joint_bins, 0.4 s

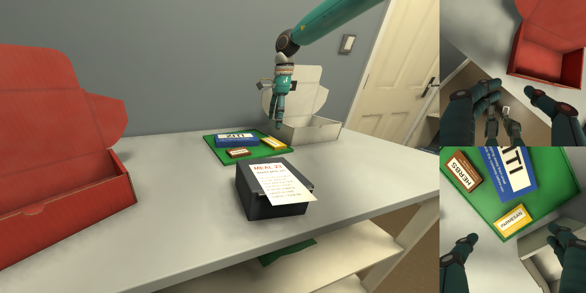R joints 99 98 -117 80 -67 66 -128, 395 -596 931, 0 -1 -100, 53 -85 1, 116, tips 0 -68 146, 12 66 147, -12 66 147. L joints 125 65 -124 128 -111 39 18, 440 144 965, 40 -19 -90, 13 -96 26, 36, tips 0 27 145, 12 -26 146, -12 -26 146. Torso joints 481. Base. Head -46 25. Camera 172 -66 1070, 63 -65 -42, -72 -70 0

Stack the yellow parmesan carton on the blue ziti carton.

126 123 117 126 135 115 70 236 128 128 128 128 128 128 128 128 128 128 128 128 128 128 128 128 74 128 128 128 128 128 128 128 128 128 128 128 128 128 128 128
